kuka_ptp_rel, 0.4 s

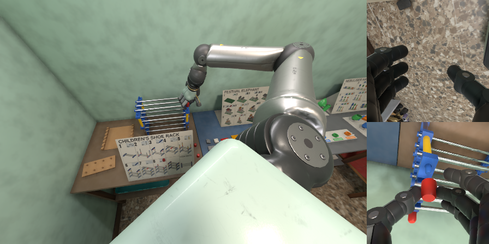R joints 108 77 -110 115 -75 -11 50, 497 -430 1110, 28 -6 -96, 23 97 1, 15, tips 0 -16 145, 23 28 145, 0 17 143, -23 24 146. L joints -7 12 -123 26 -12 -22 -108, -193 315 524, -32 25 -91, 50 -77 -39, 50, tips 0 34 145, 23 -33 147, 0 -33 147, -23 -33 147. Torso joints 895. Base. Head -41 52. Camera 108 -52 1615, 47 -41 -78, -66 -75 0

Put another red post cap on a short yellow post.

R: PTP_REL {A1 -1.78, A2 -1.47, A3 -0.85, A4 0.62, A5 0.51, A6 -3.23, A7 1.53}
R: GRIP(0.0)
L: GRIP(50.0)
